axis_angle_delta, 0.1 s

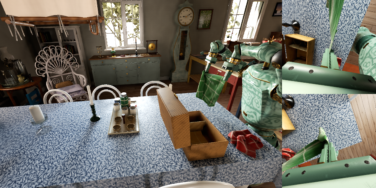R 486 -156 332, 19 4 -98, 8 -100 -3, 2. L 410 63 330, 21 2 -98, -95 -25 -21, 2. Base. Camera 857 1073 683, 16 -88 -44, -99 -17 -3

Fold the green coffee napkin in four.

right position: -0.5 -0.1 0.4; rotation: 0.24 -0.05 -0.97 8.8; gripper: 0.0
left position: -0.4 -0.1 0.2; rotation: -0.52 -0.85 0.04 1.5; gripper: 0.2
